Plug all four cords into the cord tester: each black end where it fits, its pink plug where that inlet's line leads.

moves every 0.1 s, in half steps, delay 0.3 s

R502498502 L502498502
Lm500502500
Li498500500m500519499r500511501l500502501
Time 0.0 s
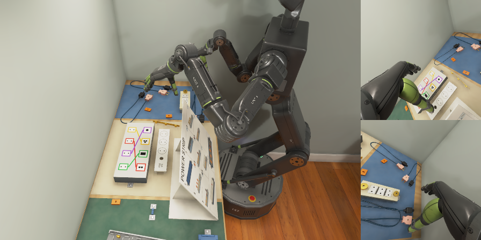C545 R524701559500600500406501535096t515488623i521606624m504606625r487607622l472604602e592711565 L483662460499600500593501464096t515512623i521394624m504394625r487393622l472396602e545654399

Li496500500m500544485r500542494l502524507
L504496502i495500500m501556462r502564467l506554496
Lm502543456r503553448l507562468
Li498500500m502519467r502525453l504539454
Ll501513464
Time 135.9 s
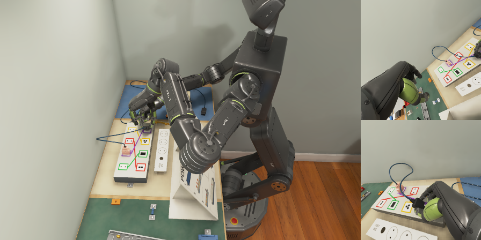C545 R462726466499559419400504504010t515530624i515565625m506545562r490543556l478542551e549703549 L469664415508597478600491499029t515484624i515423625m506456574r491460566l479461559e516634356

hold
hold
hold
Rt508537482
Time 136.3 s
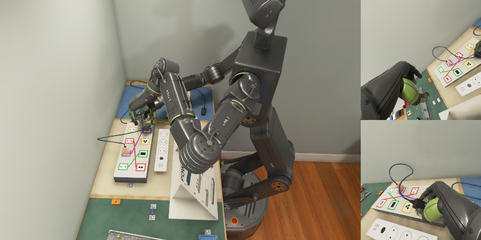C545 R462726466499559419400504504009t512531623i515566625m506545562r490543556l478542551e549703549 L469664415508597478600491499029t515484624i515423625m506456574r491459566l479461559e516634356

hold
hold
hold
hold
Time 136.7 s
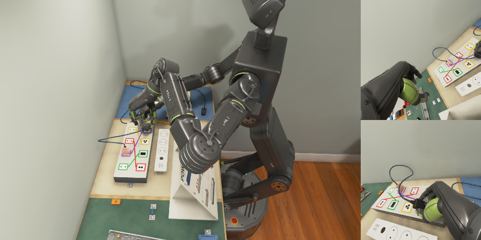C545 R462726466499559419400504504009t511531623i515566625m506545562r490543556l478542551e549703549 L469664415508597478600491499029t515484624i515423625m506456574r491460566l479461559e516634356

hold
hold
hold
Rt509537482
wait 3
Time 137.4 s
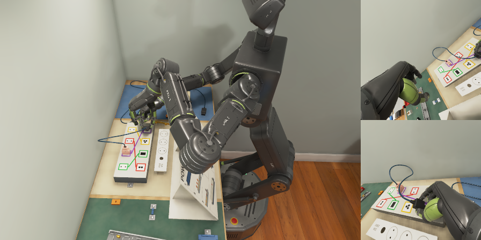C545 R462726466499559419400504504009t512531623i515566625m506545562r490543556l478542551e549703549 L469664415508597478600491499029t515484624i515423625m506456574r491460566l479461559e516634356

hold
hold
hold
hold
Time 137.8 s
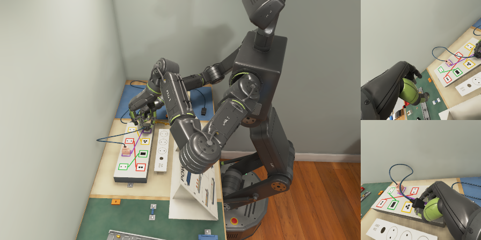C545 R462726466499559419400504504010t515530624i515565625m506545562r490543556l478542551e549703549 L469664415508597478600491499029t515484624i515423625m506456574r491460566l479461559e516634356

hold
hold
hold
hold
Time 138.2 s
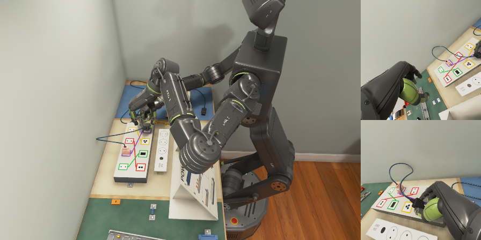C545 R462726466499559419400504504010t516530624i515565625m506545562r490543556l478542551e549703549 L469664415508597478600491499029t515484624i515423625m506456574r491460566l479461559e516634356

hold
hold
hold
Rt503537482
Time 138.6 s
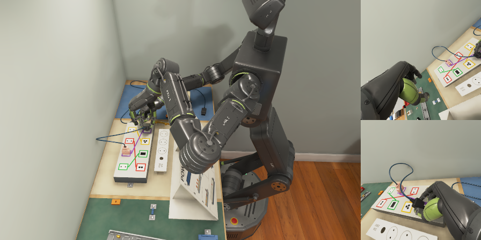C545 R462726466499559419400504504010t516530624i515565625m506545562r490543556l478542551e549703549 L469664415508597478600491499029t515484624i515423625m506456574r491460566l479461559e516634356

hold
hold
hold
hold
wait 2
